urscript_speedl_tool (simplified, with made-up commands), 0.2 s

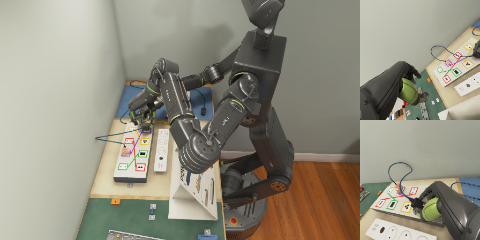R -159 885 864, -3 59 -81, -100 3 6, 10, tips 17 30 124, 15 65 125, 6 45 62, -10 43 56, -22 42 51. L -128 645 655, 9 97 -22, 100 -9 -2, 29, tips 15 -16 124, 15 -77 125, 6 -44 74, -9 -40 66, -21 -39 59. Base. Camera 1768, 0 70 72, 100 -1 0

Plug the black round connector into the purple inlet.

right: speedl(in_tool([0.000, 0.000, 0.000, 0.00, 0.00, 0.00]), a=5)
right: rq_move(255)
right: set_thumb([-0.006, -0.001, 0.001])
right: set_index([0.000, 0.000, 0.000])
right: set_middle([0.000, 0.000, 0.000])
right: set_ring([0.000, 0.000, 0.000])
right: set_little([0.000, 0.000, 0.000])
left: speedl(in_tool([0.000, 0.000, 0.000, 0.00, 0.00, 0.00]), a=5)
left: rq_move(179)
left: set_thumb([0.000, 0.000, 0.000])
left: set_index([0.000, 0.000, 0.000])
left: set_middle([0.000, 0.000, 0.000])
left: set_ring([0.000, 0.000, 0.000])
left: set_little([0.000, 0.000, 0.000])
set_base([0.000, 0.000, 0.00])
